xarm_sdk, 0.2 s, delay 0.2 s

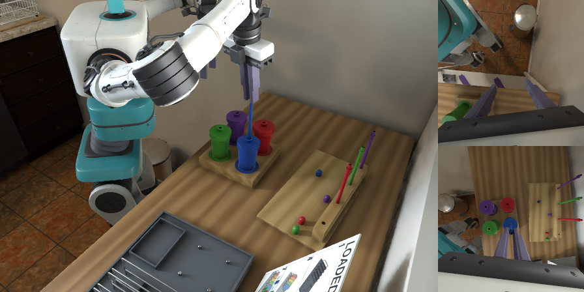R 406 -225 1135, 15 9 -98, 52 -85 0, 12. L 340 145 1043, 0 0 -100, 48 88 0, 82. Base. Camera 190 -978 1578, 13 77 -62, 99 -16 1
right.set_servo_cartesian([405.6, -224.6, 1134.7, -179.9, -10.1, 31.4])
right.set_gripper_position(80)
left.set_servo_cartesian([340.0, 144.8, 1043.2, 179.9, 0.0, 151.3])
left.set_gripper_position(542)
base.move(0.0, 0.0, 0.0)

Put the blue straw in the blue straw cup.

right.set_servo_cartesian([405.9, -224.8, 1055.5, -179.8, -10.1, 31.4])
right.set_gripper_position(0)
left.set_servo_cartesian([340.1, 144.7, 1043.1, 179.9, -0.1, 151.3])
